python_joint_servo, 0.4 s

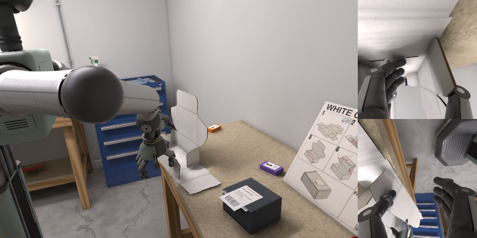R joints 97 55 -112 124 -51 -2 -23, 443 -147 913, 9 37 -92, -100 4 -8, 81, tips 0 -56 144, 23 42 146, 0 43 147, -23 43 146. L joints 55 52 -71 101 -40 4 -49, 573 89 901, 27 -72 -64, 96 18 21, 55, tips 0 37 145, 23 -32 146, 0 -36 147, -23 -36 147. Torso joints 752. Base. Camera 315 -933 1367, 26 91 -33, 95 -30 -7
right.servo_j([1.687, 0.962, -1.962, 2.167, -0.898, -0.041, -0.395])
right.gripper.move(0.081)
right.move_thumb(0.000, -0.056, 0.144)
right.move_index(0.023, 0.042, 0.146)
right.move_middle(0.000, 0.043, 0.147)
right.move_ring(-0.023, 0.043, 0.146)
left.servo_j([0.957, 0.906, -1.236, 1.755, -0.699, 0.063, -0.853])
left.gripper.move(0.055)
left.move_thumb(0.000, 0.037, 0.145)
left.move_index(0.023, -0.032, 0.146)
left.move_middle(0.000, -0.036, 0.147)
left.move_ring(-0.023, -0.036, 0.147)
torso.move(0.752)
base.move(0.000, 0.000, 0.000)

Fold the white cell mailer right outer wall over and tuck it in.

right.servo_j([1.604, 1.381, -1.987, 2.251, -0.707, -0.045, -0.681])
right.gripper.move(0.071)
right.move_thumb(0.000, -0.045, 0.145)
right.move_index(0.023, 0.043, 0.146)
left.servo_j([0.929, 0.904, -1.255, 1.746, -0.675, 0.047, -0.888])
left.gripper.move(0.052)
left.move_thumb(0.000, 0.034, 0.144)
left.move_index(0.023, -0.065, 0.146)
left.move_ring(-0.023, -0.035, 0.147)
torso.move(0.751)
